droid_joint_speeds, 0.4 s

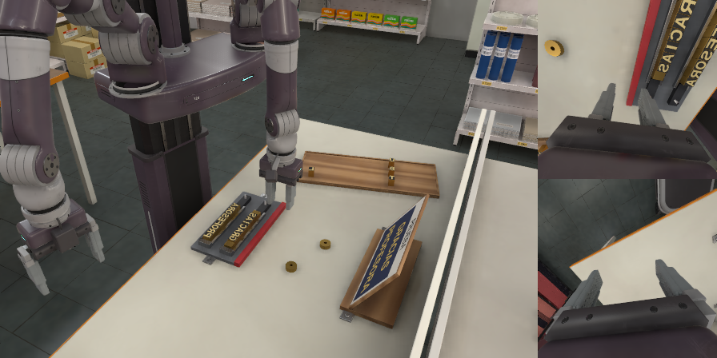R joints 55 47 7 102 0 24 -55, 293 -521 173, -1 1 -100, 0 100 1, 94. L joints -35 60 10 107 18 3 124, 339 -16 64, -2 -1 -100, -96 -28 2, 42. Torso joints 885. Base. Camera 945 -686 751, -57 59 -57, 73 69 -2

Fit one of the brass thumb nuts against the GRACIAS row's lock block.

[0.01, 0.01, 0.00, 0.00, 0.00, -0.01, -0.01, 0.00, 0.27, 0.26, -0.11, -0.77, -0.12, 0.61, -0.15, 0.56, 0.003, 0.000, 0.000, 0.000]
